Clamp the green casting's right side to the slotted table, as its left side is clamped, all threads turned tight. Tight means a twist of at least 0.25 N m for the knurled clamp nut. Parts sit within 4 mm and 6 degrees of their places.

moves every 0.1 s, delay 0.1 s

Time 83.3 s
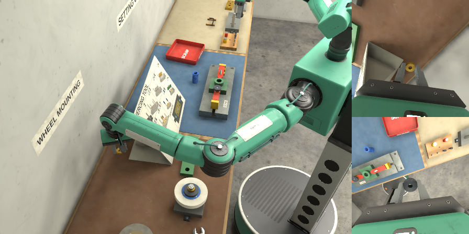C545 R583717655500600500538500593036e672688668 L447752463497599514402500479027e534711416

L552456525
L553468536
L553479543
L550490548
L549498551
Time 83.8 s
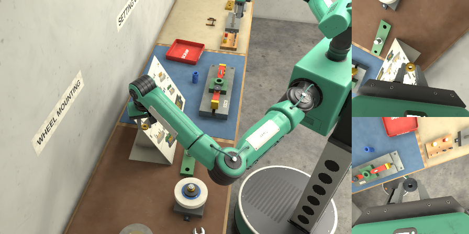C545 R583717656500600500538500593036e672688668 L473732476496599514402499479027e541712410

L548502554
L546505555501500499500
Re498500499 L545507557e483491519
L545508557e480488524
L544509558e477487530
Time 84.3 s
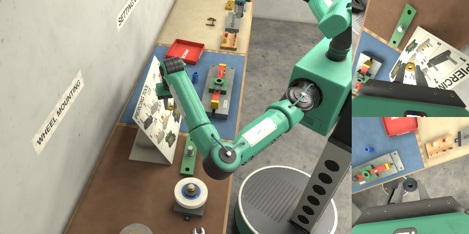C545 R583717656500600500538500593036e672688668 L495733500496599513402499478027e536710415

L543513559e475487535
L542514559e474486541
L541513560
L541514561
L540514561
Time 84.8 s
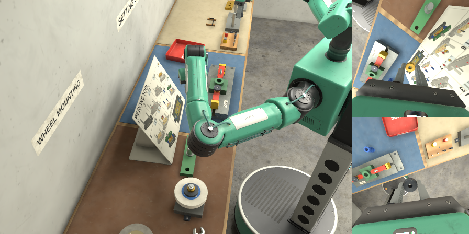C545 R583717656500600500538500593036e672688668 L519740534496599513402499478027e523703434

L538514560e479489565
L538514561e483489570
L538514561e488492573
L537514561e493495574
L535513561e499497575
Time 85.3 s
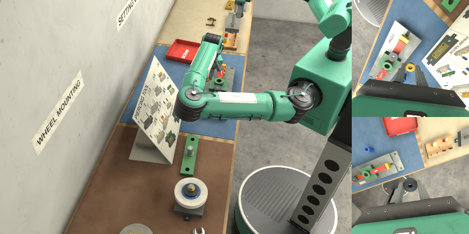C545 R583717656500600500538500593036e672688668 L536747563496599513402499478027e513697469

L534513561
L532512558
L528511551
L523509542
L518506533
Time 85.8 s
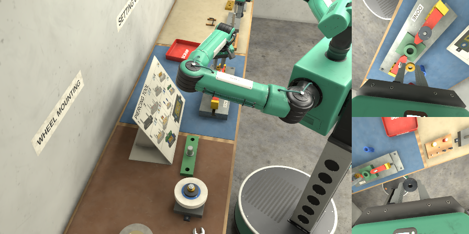C545 R583717656500600500538500593036e672688668 L555754597497599513402500478027e515697505

L512504522
L507502513
L503501505
hold
hold
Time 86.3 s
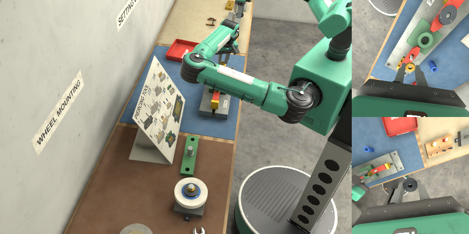C545 R583717656500600500538501593036e673688668 L561756608497599514402500478027e519698517

hold
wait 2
L499499498
hold
L500500498
hold
